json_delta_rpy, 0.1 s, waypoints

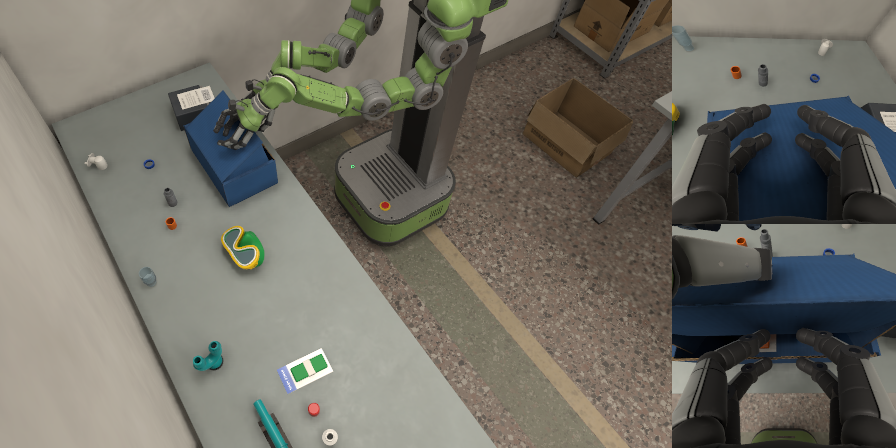R 628 -16 140, 65 1 -76, 2 -100 0, 27, tips 18 -22 147, 18 21 146, -18 22 146, -18 -22 146. L 732 35 185, 72 -25 -65, -21 -97 14, 28, tips 18 22 147, 18 -22 147, -18 -22 146, -18 22 147. Base. Camera 1032 1111 1378, -29 -45 -84, -85 53 1

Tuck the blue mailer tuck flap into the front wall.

{"right": {"position": {"x": -8.9, "y": 0.9, "z": -14.0}, "rotation": {"roll": 0.1, "pitch": 1.4, "yaw": 0.0}, "grip": 0.24, "thumb": {"thumb_x": 0.1, "thumb_y": -0.4, "thumb_z": -0.5}, "index": {"index_x": 0.0, "index_y": 0.5, "index_z": 0.0}, "middle": {"middle_x": 0.0, "middle_y": 0.0, "middle_z": 0.2}, "ring": {"ring_x": 0.0, "ring_y": -0.8, "ring_z": 0.3}}, "left": {"position": {"x": -10.0, "y": -0.8, "z": -16.0}, "rotation": {"roll": 2.1, "pitch": -2.4, "yaw": -0.7}, "grip": 0.23, "thumb": {"thumb_x": 0.0, "thumb_y": -0.3, "thumb_z": -0.6}, "index": {"index_x": 0.0, "index_y": 0.3, "index_z": -0.1}, "middle": {"middle_x": 0.0, "middle_y": -0.5, "middle_z": 0.9}, "ring": {"ring_x": 0.0, "ring_y": 0.7, "ring_z": 0.0}}, "base": {"forward": 0.0, "left": -0.1, "turn_left": 0.0}}
